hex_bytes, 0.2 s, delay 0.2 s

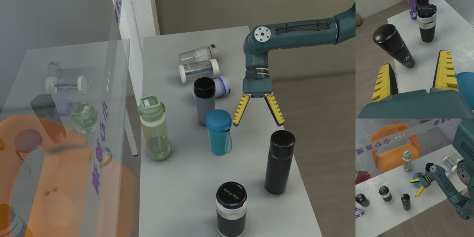R 154 764 707, -6 61 -79, -100 0 8, 92. Camera 1705, -7 71 70, 100 9 0

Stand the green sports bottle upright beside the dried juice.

799A3473572A826889000
